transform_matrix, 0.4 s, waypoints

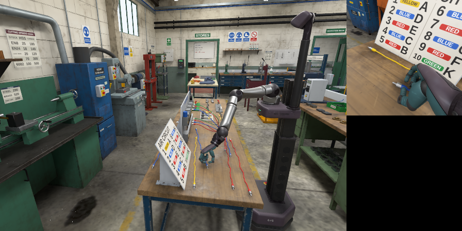R 570 552 17, -7 38 -92, 98 18 0, 7, tips 18 32 105, 18 63 106, 6 43 73, -10 40 65, -21 39 59. Base. Camera 596 1656 709, 17 -94 -31, -99 -17 -2
matrix: -0.168 0.983 -0.072 0.570 0.906 0.183 0.382 0.552 0.389 -0.001 -0.921 0.017; gripper: 0.007; thumb: 0.018 0.032 0.105; index: 0.018 0.063 0.106; middle: 0.006 0.043 0.073; ring: -0.010 0.040 0.065; little: -0.021 0.039 0.059
base: 0.000 0.000 0.000

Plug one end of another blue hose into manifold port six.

matrix: -0.168 0.983 -0.072 0.572 0.906 0.183 0.382 0.556 0.389 -0.001 -0.921 -0.004; thumb: 0.018 0.029 0.106; index: 0.018 0.065 0.107; middle: 0.006 0.043 0.074; ring: -0.010 0.040 0.066
base: 0.000 0.001 0.000
